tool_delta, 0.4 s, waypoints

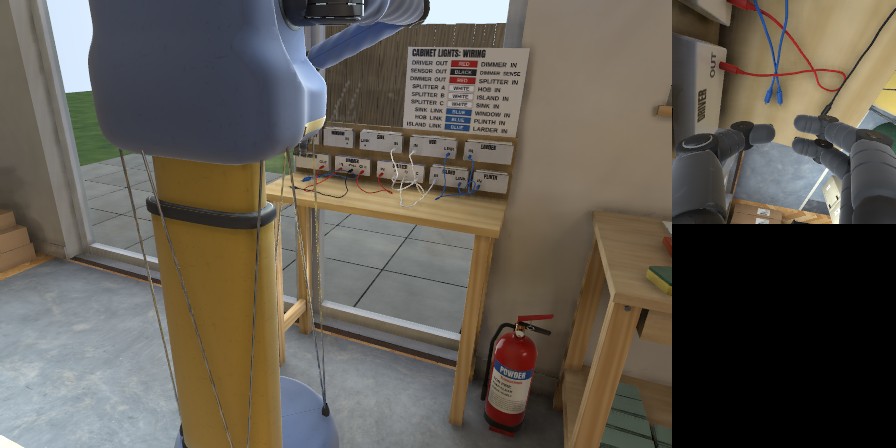R -133 410 1796, -10 99 0, -16 -1 -99, 20, tips 0 -22 159, 15 20 160, -15 21 160. Camera 1377, 1 37 93, 100 -1 0

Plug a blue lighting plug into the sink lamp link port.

R492497509500499494500t500499500i500500500m500500500
